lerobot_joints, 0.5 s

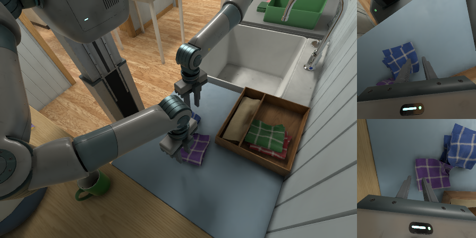R joints 64 34 -92 104 -115 80 -106, 537 -143 56, 0 0 -100, 2 100 0, 36. L joints 68 26 -105 117 60 -78 82, 428 70 50, 0 0 -100, 27 96 0, 38. Torso joints 880. Base. Camera 747 -334 669, -43 41 -81, 78 61 -11
{"right_j1.pos": 64.2, "right_j2.pos": 33.5, "right_j3.pos": -92.0, "right_j4.pos": 103.8, "right_j5.pos": -115.2, "right_j6.pos": 79.6, "right_j7.pos": -105.7, "right_grip.pos": 28, "left_j1.pos": 67.8, "left_j2.pos": 25.8, "left_j3.pos": -105.4, "left_j4.pos": 117.1, "left_j5.pos": 60.0, "left_j6.pos": -78.2, "left_j7.pos": 81.8, "left_grip.pos": 30, "t1.pos": 879.6, "forward.pos": 0.0, "left.pos": 0.0, "turn_left.pos": 0.0}

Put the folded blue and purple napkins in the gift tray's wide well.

{"right_j1.pos": 65.3, "right_j2.pos": 31.9, "right_j3.pos": -94.2, "right_j4.pos": 100.8, "right_j5.pos": -114.3, "right_j6.pos": 77.5, "right_j7.pos": -121.0, "right_grip.pos": 28, "left_j1.pos": 66.5, "left_j2.pos": 26.5, "left_j3.pos": -104.4, "left_j4.pos": 117.6, "left_j5.pos": 59.1, "left_j6.pos": -79.1, "left_j7.pos": 87.9, "left_grip.pos": 30, "t1.pos": 879.6, "forward.pos": 0.0, "left.pos": -0.1, "turn_left.pos": 0.0}
